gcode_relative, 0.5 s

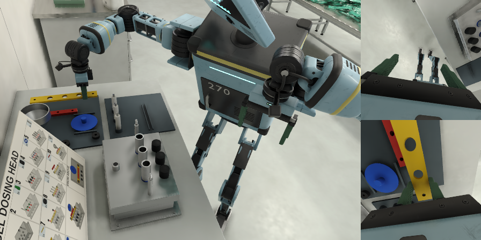R 306 -600 874, 1 0 -100, -67 -75 -1, 39. L 361 175 1123, -1 0 -100, 0 -100 0, 110. Base. Camera 964 227 1612, -67 -34 -65, -51 85 8

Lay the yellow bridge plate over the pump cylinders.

T1 G91 G1 X4.9 Y48.7 Z91.6 A-0.1 B-0.1 C19.0 S31.0
